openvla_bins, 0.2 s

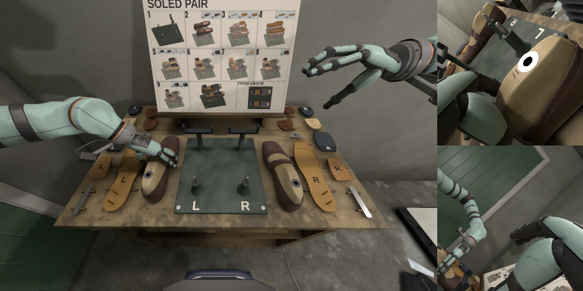R 197 -108 281, -71 45 55, -71 -46 -54, 81, tips 13 -10 103, 18 89 104, 3 90 105. L -184 57 445, 0 64 77, -100 0 0, 81, tips 13 10 103, 18 -89 104, 3 -90 105. Base. Head 0 33. Camera 417, 0 -64 -77

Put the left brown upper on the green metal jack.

128 128 128 128 128 128 255 128 128 128 128 128 128 128 128 128 128 128 128 128 128 128 247 128 124 129 128 132 129 128 132 128 128 128 128 128 128
